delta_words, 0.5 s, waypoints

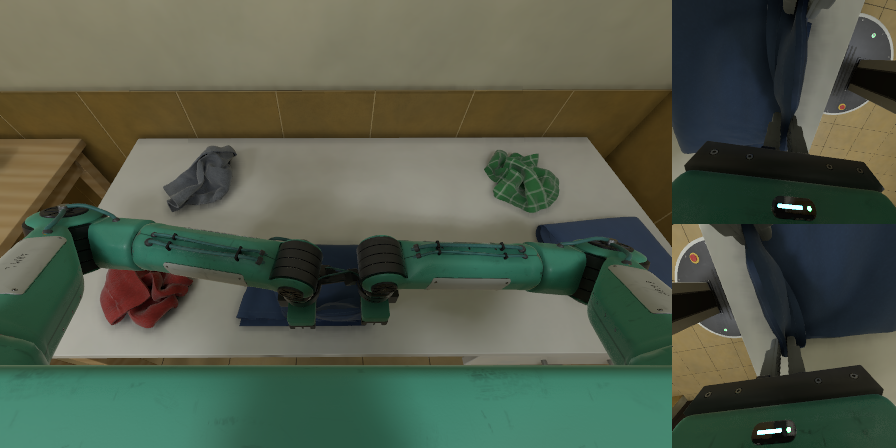R 69 621 217, 0 100 0, 0 0 100, 11. L -61 621 211, 0 100 1, 0 1 -100, 10. Base. Head 0 54. Camera 1476, 0 82 58, 100 0 0

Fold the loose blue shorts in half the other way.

R right 1 down 20 near 13 tipaway 0 close 3 L down 20 near 13 close 3 B500500500 E499500
